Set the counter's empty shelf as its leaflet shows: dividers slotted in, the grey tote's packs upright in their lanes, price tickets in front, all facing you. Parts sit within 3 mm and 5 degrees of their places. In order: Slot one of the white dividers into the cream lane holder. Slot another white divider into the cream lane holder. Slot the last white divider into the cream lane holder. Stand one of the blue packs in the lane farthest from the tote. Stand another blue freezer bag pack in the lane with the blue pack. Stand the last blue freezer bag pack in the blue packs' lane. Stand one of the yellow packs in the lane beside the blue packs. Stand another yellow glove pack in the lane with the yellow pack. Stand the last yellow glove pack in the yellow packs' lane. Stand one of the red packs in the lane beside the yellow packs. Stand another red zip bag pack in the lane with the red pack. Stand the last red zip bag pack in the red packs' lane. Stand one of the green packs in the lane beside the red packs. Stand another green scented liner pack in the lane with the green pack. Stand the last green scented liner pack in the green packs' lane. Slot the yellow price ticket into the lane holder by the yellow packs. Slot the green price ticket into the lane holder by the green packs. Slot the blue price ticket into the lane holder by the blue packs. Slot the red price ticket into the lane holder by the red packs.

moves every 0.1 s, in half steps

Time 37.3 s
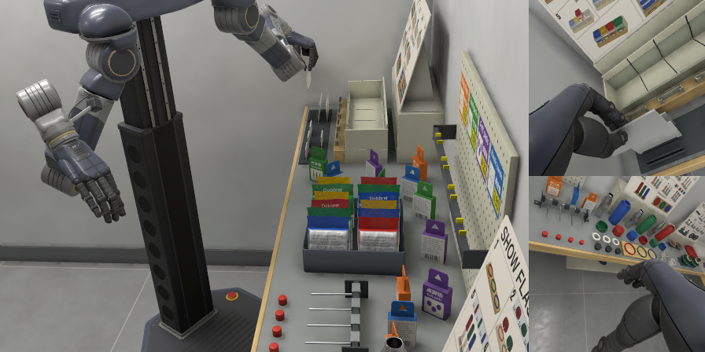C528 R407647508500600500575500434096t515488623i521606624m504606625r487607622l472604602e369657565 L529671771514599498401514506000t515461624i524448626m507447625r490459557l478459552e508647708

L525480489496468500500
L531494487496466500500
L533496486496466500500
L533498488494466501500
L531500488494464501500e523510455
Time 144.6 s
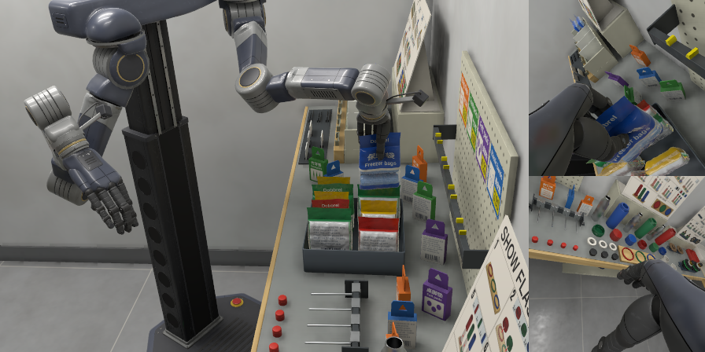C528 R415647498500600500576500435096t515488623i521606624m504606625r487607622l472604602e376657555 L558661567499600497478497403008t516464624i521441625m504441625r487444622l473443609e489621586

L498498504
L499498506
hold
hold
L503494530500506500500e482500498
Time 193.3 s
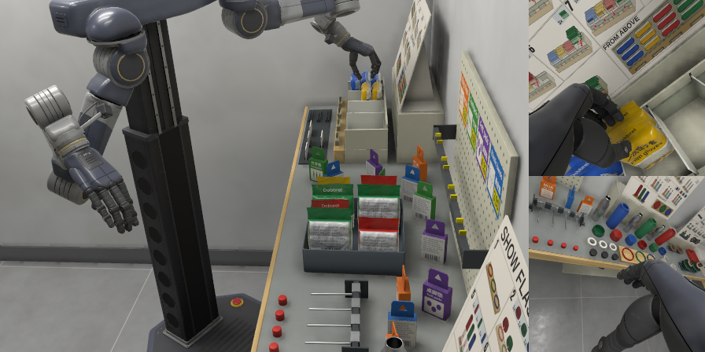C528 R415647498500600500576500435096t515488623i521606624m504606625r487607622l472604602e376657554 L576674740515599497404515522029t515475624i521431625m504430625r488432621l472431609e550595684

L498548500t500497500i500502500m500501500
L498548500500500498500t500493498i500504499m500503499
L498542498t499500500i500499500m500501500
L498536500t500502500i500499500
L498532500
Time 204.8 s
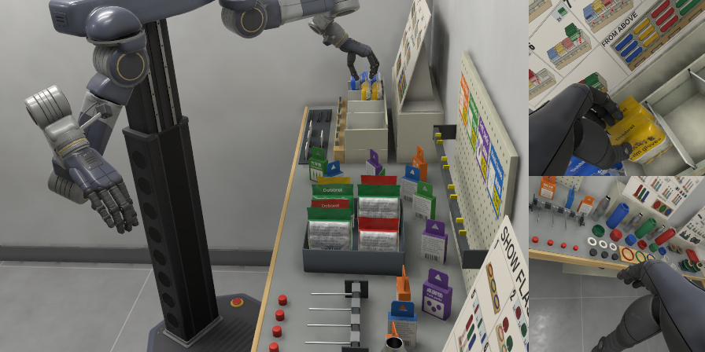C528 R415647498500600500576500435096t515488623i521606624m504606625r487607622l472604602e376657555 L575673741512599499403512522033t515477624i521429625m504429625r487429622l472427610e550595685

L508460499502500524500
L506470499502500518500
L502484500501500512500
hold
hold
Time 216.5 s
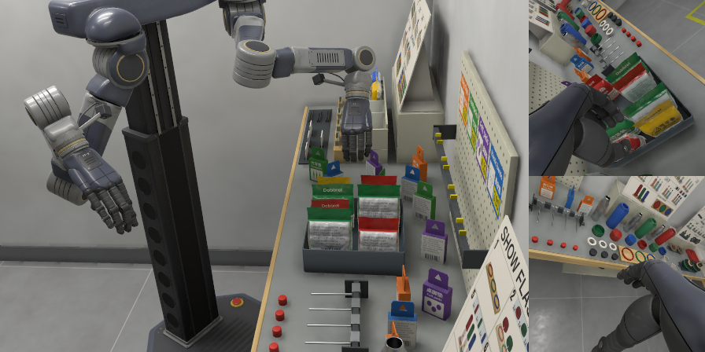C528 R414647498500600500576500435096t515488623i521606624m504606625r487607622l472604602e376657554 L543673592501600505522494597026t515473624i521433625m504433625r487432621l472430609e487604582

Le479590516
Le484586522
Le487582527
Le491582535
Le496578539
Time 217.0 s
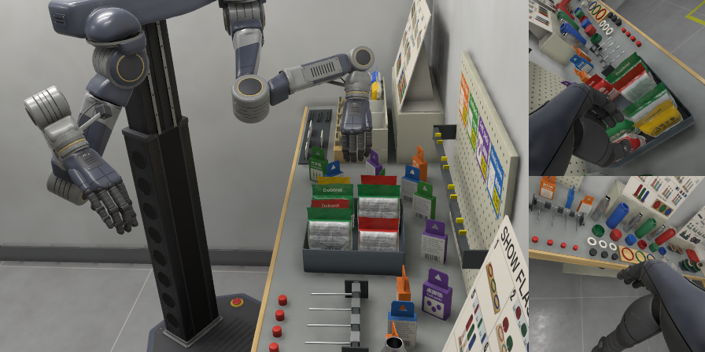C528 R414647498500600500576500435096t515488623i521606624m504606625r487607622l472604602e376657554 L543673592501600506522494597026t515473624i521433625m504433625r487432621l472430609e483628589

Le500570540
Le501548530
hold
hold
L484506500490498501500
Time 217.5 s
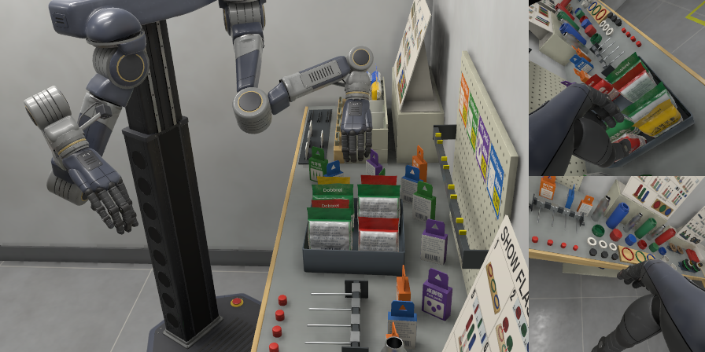C528 R414647498500600500576500435096t515488623i521606624m504606625r487607622l472604602e376657554 L543673592501600504521496598026t515473624i521433625m504433625r487432621l472430609e483639595

L468516499482498502500
L458524498476496504500
L453530496473496507500
L462544498476496504500
L476558498484498502500
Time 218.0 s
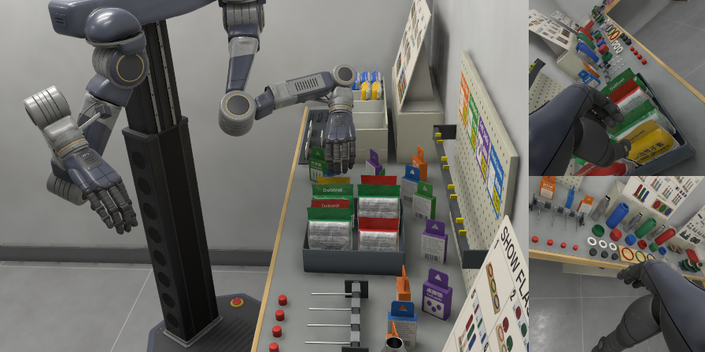C528 R414647498500600500576500435096t515488623i521606624m504606625r487607622l472604602e376657554 L532681590498599484518516597026t515473624i521433625m504433625r487432621l472430609e473641597

L488562499e487510509
L496558502498500502500e495508507
L498550504e499510508
L500542504
L500538502
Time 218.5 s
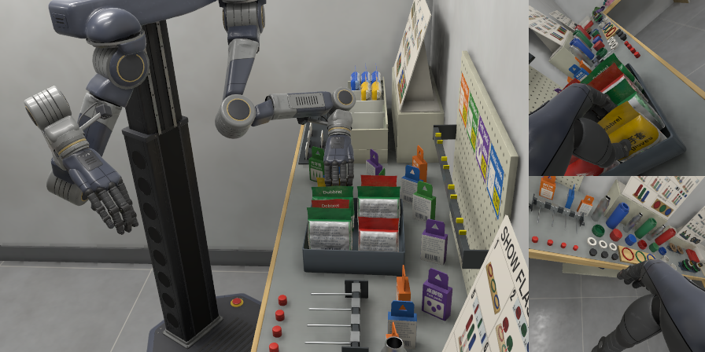C528 R415647498500600500576500435096t515488623i521606624m504606625r487607622l472604602e376657554 L531697589496598481517519597026t515473624i521433625m504433625r487432621l472430609e471644600

L500534502
L498520502
Li500501500
Lm500501500
Lt500496500i500504500m500504500r500503500l500504500
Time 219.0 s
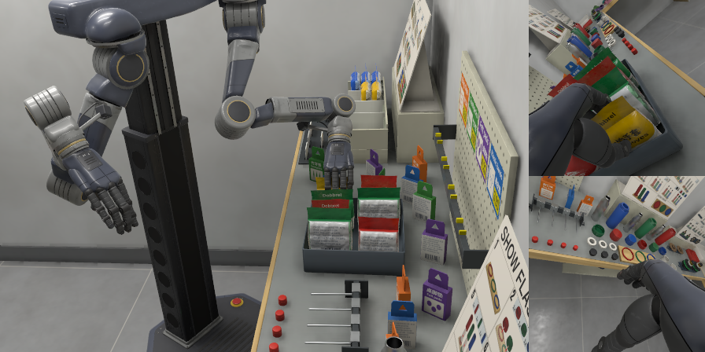C528 R414647498500600500576500435096t515488623i521606624m504606625r487607622l472604602e376657554 L531701589497598481517519597027t515474624i521432625m504433625r487432621l472430609e471645601

Lt500495500i500505500m500505500r500509500l500505500
Li500505500m500505500r500504500l500505500
Lt500494500i500506500m500506500r500505500l500505500
Lt500493500i500507500m500506500r500504500l500505500
Lt500493499
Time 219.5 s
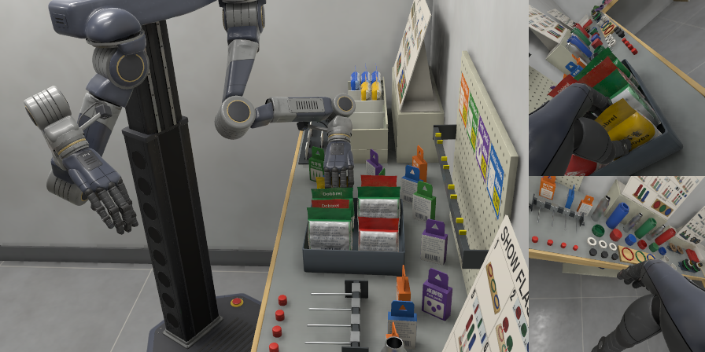C528 R414647498500600500576500435096t515488623i521606624m504606625r487607622l472604602e376657554 L531701589497598481517519597018t515472626i521438626m504439626r487440622l472438609e471645601

Lt500492498i500505499m500503499r500507500l500506500
Lt501486496i500508497m500505498r500507500l500507500
Lt501483496i499509497m500505498
L500490502506500497500
L500478502512500497500t500487496
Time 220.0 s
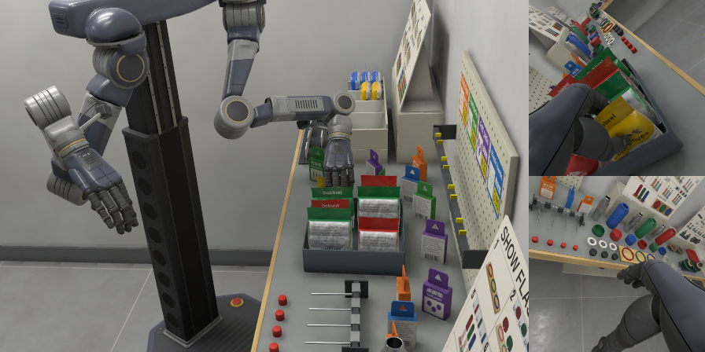C528 R415647498500600500576500435096t515488623i521606624m504606625r487607622l472604602e376657554 L531699589498599484518516597009t516466625i521442625m504442625r487445622l472446609e470645601

L500472502516500497500r501503499
L500468502516500497500t500490497
L498454502514500499500t500491497i500506498e493484489
L498438502512500499500t500492498e497480484
L500422502510498497500t500492498e502478484
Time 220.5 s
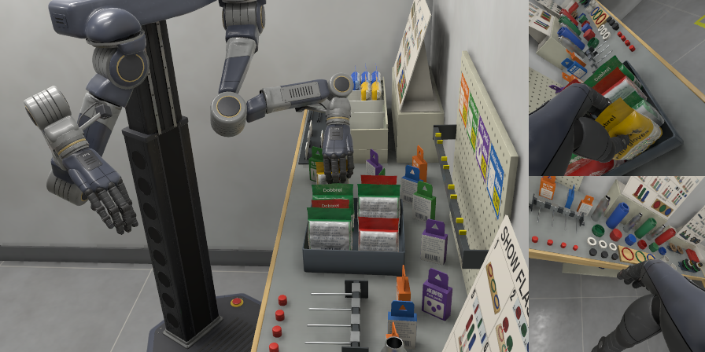C528 R414647498500600500576500435096t515488623i521606624m504606625r487607622l472604602e376657554 L531688590500600497518503598008t516466624i521442625m504443625r488446622l472446609e467641599

L500412504508500499500t500493498i500505499e508478481
L500406504506500499500e516474478
L500406502506500499500t500493498i500504499e517452466
L500422502l500501500e514428455
L500444502502500500500t500495499e508426459
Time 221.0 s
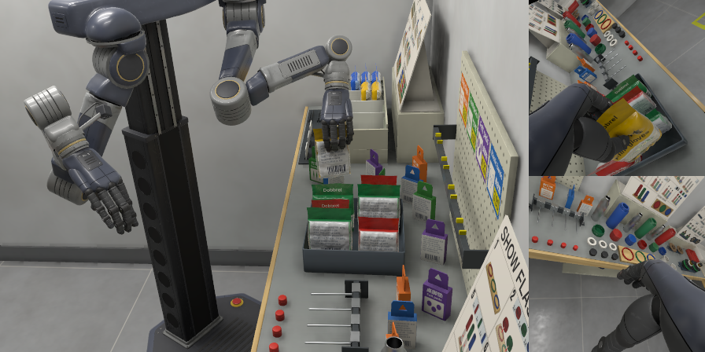C528 R414647498500600500576500435096t515488623i521606624m504606625r487607622l472604602e376657555 L531663590501600503517497598009t516467624i521442626m504443625r488447622l472446609e471629590

L500472502502500500500i500503499m500501500e504456478
L500490502t500495499
L500498504t500495499
hold
Lt499495499
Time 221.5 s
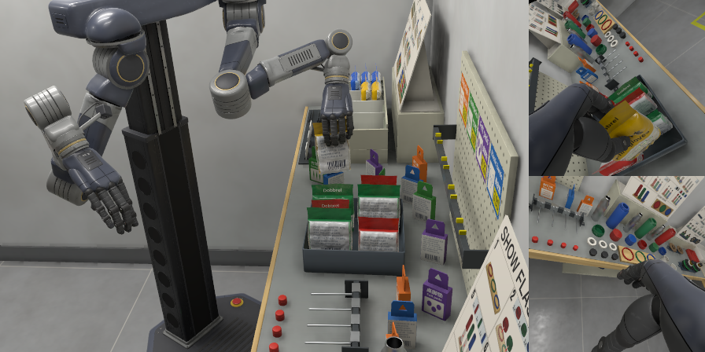C528 R415647498500600500576500435096t515488623i521606624m504606625r487607622l472604602e376657554 L531661590501600503518496598011t516468625i521442626m504443625r488447622l472447609e471624588

Lt499495499i500503499
L498500500r500502499
hold
hold
hold
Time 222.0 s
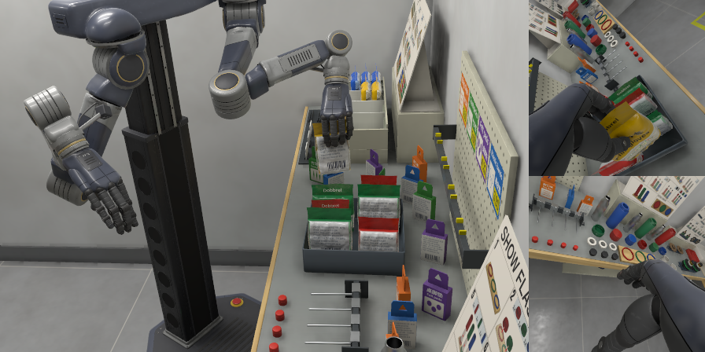C528 R414647498500600500576500435096t515488623i521606624m504606625r487607622l472604602e376657554 L531661590501600504517496598012t516469625i521442626m504443625r487447622l472447609e471624588

Lt499495499
hold
hold
L514496525500494500500r500502500e521486492
L531492549500486500500e545470484
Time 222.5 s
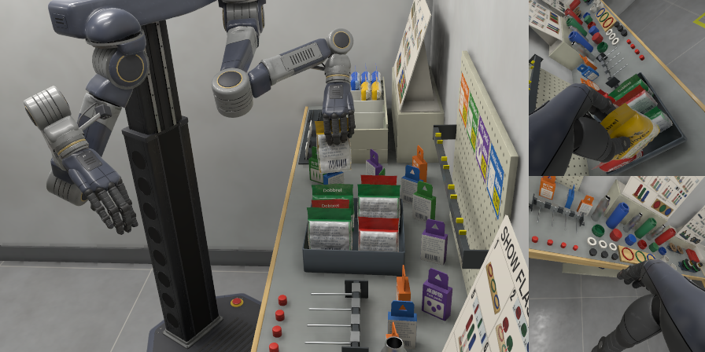C528 R414647497500600500576500435096t515488623i521606624m504606625r487607622l472604602e376657554 L532661592501600504516496599012t515469625i521442626m504443625r487447622l472447609e473623587

L543490570498480500500e569458481
L552488583498478500500e589452486
L555486589500476500500e602452496
L555486589500474500500e605450506
L553486589500474500500e608438516
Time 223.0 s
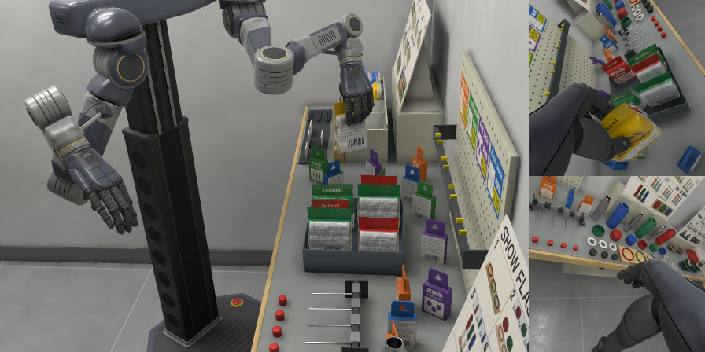C528 R415647498500600500576500435096t515488623i521606624m504606625r487607622l472604602e376657555 L546658613500600502493498600012t515469625i521442626m504443625r487447622l472447609e498610585

L553486589500476500500e609426528
L549488592500476500500e604422538
L545488594500474500500e597424553
L539488597500472500500e588424562
L535488597500472498500e579424573
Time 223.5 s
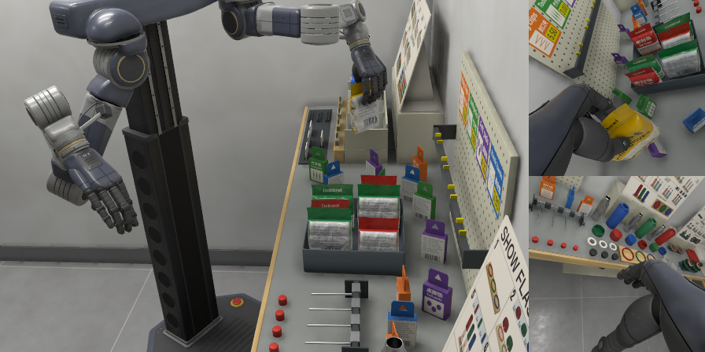C528 R415647498500600500576500435096t515488623i521606624m504606625r487607622l472604602e376657554 L560654641499600501466499594012t515469625i521442626m504443625r487447622l472447609e527589598

L529488598500474498500e570424582
L524490600500474500500e562446585
L518490603500472500500e554476577
L514490603500472498500e549502576
L508490604500474498500e543506576
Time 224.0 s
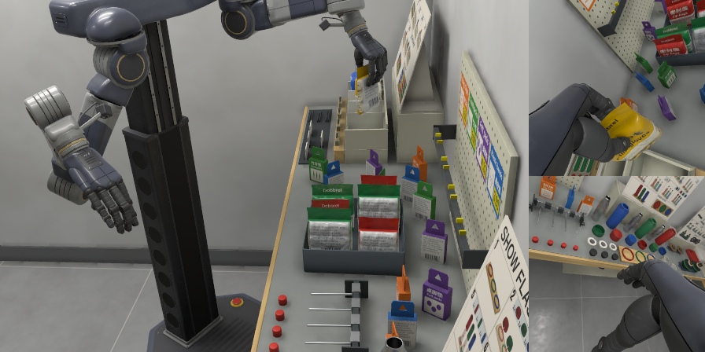C528 R415647498500600500576500435096t515488623i521606624m504606625r487607622l472604602e376657555 L566652670500600500443500582012t515469625i521442626m504443625r487447622l472447609e545578621

L502492602500474500500e538506579
L496494603500472500500e532506579
L492494603500472498500e526504582
L490494603500474498500e520506582
L490494603500474500500e514506583
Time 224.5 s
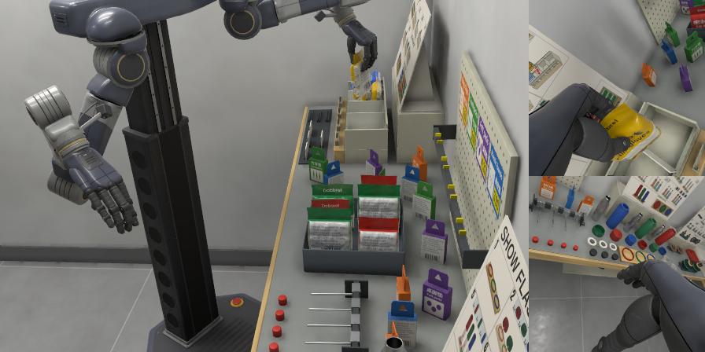C528 R415647498500600500576500435096t515488623i521606624m504606625r487607622l472604602e376657555 L565650698500600499424501564012t515469625i521442626m504443625r487447622l472447609e553579645

L490494601500472500500e508504582
L490494601502472498500e502504580
L490496601502474498500e497506579
L491500599500474498500e493510579
L497516593500476498500e491516573
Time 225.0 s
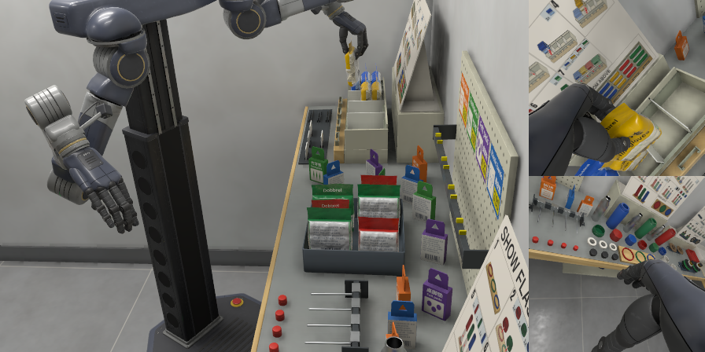C528 R415647498500600500576500435096t515488623i521606624m504606625r487607622l472604602e376657554 L563650727501600499409502542012t515469625i521442626m504443625r487447622l472447609e553581669

L502534584502478500500e490524563
L505550570502480500500t500495499e491534551
L507556554502484498500e493546537
L509554531502490498500
L507546511502496498500
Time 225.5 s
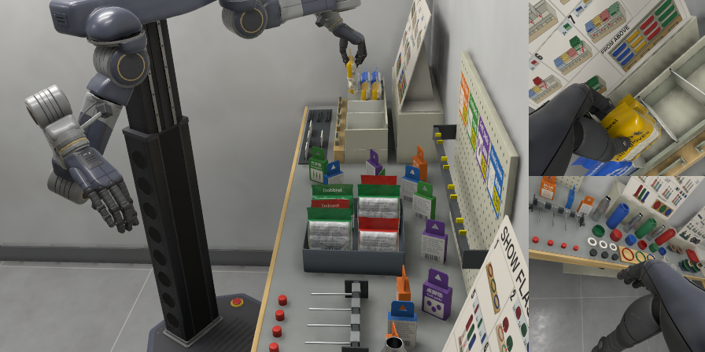C528 R415647498500600500576500435096t515488623i521606624m504606625r487607622l472604602e376657554 L566665742502600499404502529012t515469625i521442626m504443625r487448622l472447609e551591682

L502526502
L500506498500500498500
hold
L496498500
hold
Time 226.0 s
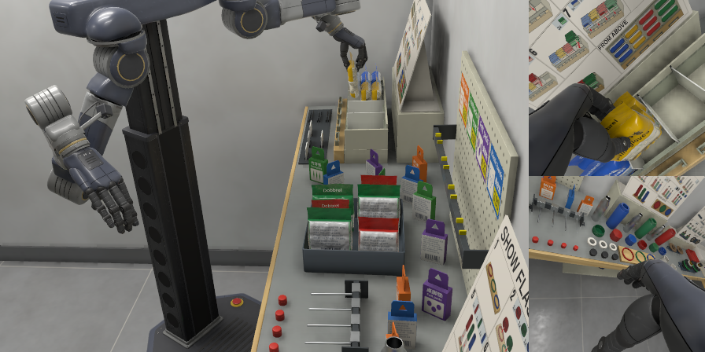C528 R415647498500600500576500435096t515488623i521606624m504606625r487607622l472604602e376657554 L566667742503600499404503529012t516469625i521442626m504443625r487448622l472447609e551594683

hold
hold
L498500500
L498518500502502500500
L496540502502504500500
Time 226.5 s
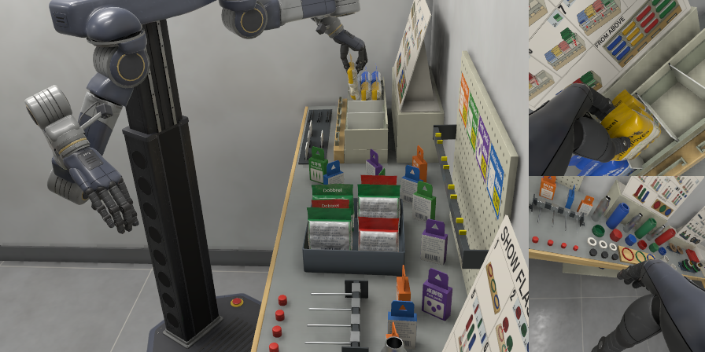C528 R415647498500600500576500435096t515488623i521606624m504606625r487607622l472604602e376657554 L566669742503600500404502529012t516469625i521442626m504443625r487448622l472447609e551595683

L496552504500504500500e493528515
L498556504500504498500e492528517
L496554502e493530511
L496548500e493530511
L496538500e494524505
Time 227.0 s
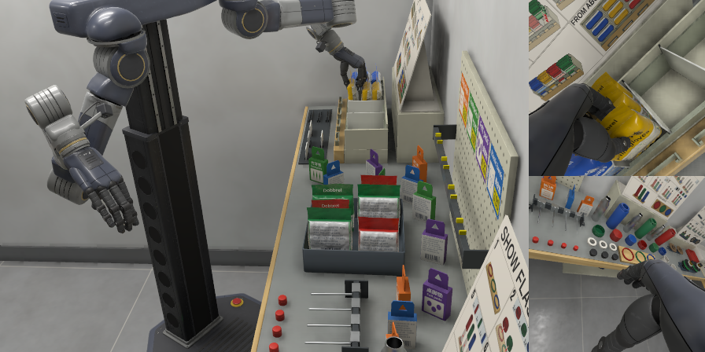C528 R415647498500600500576500435096t515488623i521606624m504606625r487607622l472604602e376657554 L566685743503600500405503532012t516469625i521442626m504443625r487448622l472447609e549604687

L496528500e495514509
L494514501500496496500t499496499i500501500m500499500r500498499l500497500e497506506
L494502501497492490500t499497499i500499500m500497500r500494499l500493500
L492498501497488486500t499504499i500491500m500490500r500484500l500485500
L492500501497486484500t500498499i500498499m500497500r500492500l500493500
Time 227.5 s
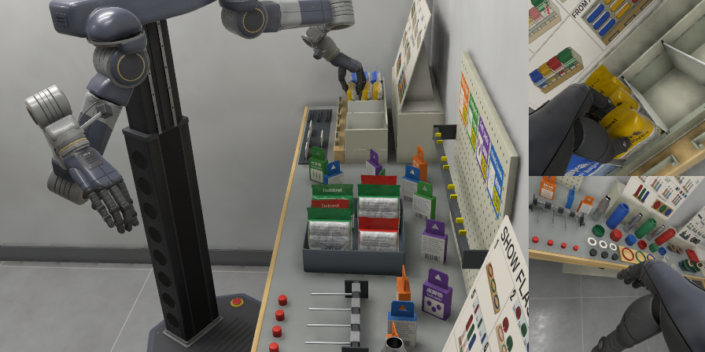C528 R415647498500600500576500435096t515488623i521606624m504606625r487607622l472604602e376657554 L565688743511599499404511525019t515471625i521437626m504437625r487437622l472437609e548605689

L494500501497492490500t500507499i500490499m500490500r501488500l500489500
L496496500498496496500t500507500l500492500
L498476500500498500500t500507500
L500454500500500504500r500498500e509470489
L500440498501500508500e512460481
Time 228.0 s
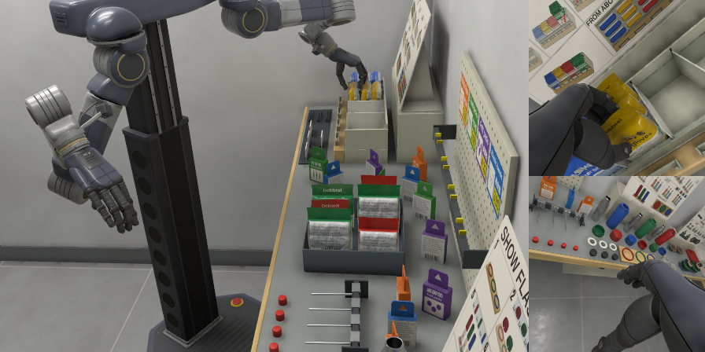C528 R415647498500600500576500435096t515488623i521606624m504606625r487607622l472604602e376657554 L565683743513599498403513522033t515477625i521429625m504429626r488429622l472427609e548602688

L502432498503500512500e514458477
L508434497503500516500
L508444499504500518500
L504466500501500512500
hold
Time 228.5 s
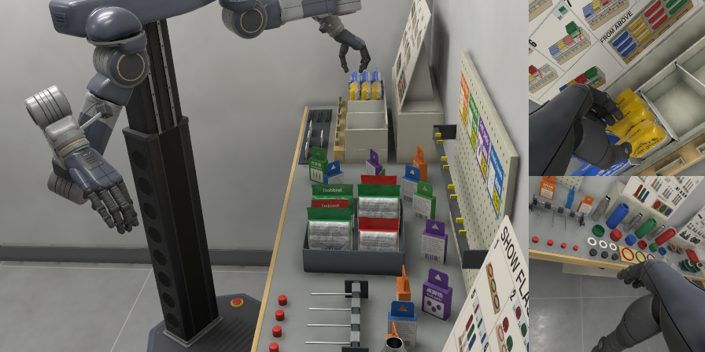C528 R415647498500600500576500435096t515488623i521606624m504606625r487607622l472604602e376657555 L566668742500600501402500522033t515477624i521429625m504429626r488429622l472427609e551594681

hold
hold
hold
hold
L498498498
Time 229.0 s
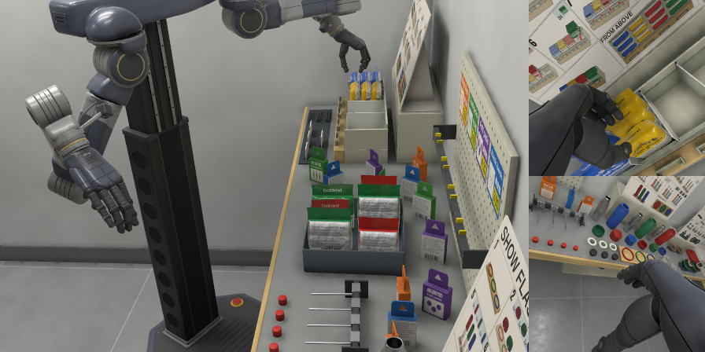C528 R415647498500600500576500435096t515488623i521606624m504606625r487607622l472604602e376657555 L566668742500600500402500522033t515477624i521429625m504429626r488429622l472427609e551594682

hold
hold
hold
hold
hold
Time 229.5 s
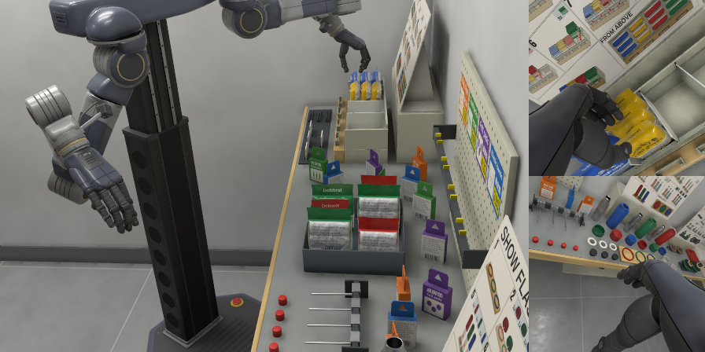C528 R415647498500600500576500435096t515488623i521606624m504606625r487607622l472604602e376657555 L566668742500600500402500522033t515477624i521429625m504429626r488429622l472427609e552594681

hold
hold
L497500472500506500500
L497500442500514500500i500501500e512490459
L496500418500518500500
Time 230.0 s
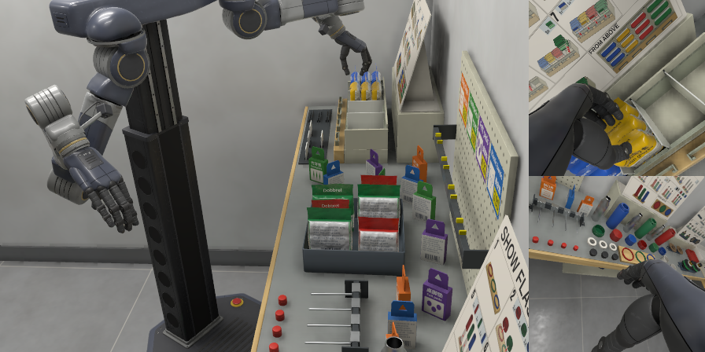C528 R415647498500600500576500435096t515488623i521606624m504606625r487607622l472604602e376657554 L566668734500600501404500529033t515477624i521429625m504429626r488429622l472427609e553593677

L497500402500522500500
L498500396500524500500e513494420
L496502396500524502500t500498500i500499501m500501500e506488419
L496502396500524502500t500499500i500501500e502490413
L496500396500522502500i500501500e496492414
